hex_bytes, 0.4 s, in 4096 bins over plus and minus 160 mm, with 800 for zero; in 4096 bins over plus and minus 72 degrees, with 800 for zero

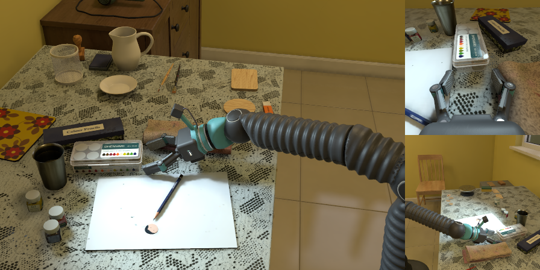R -120 715 851, -91 42 1, 2 0 100, 78. Camera 732, 1 60 80, 100 -1 0

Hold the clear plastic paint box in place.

82A81785A80080080031C
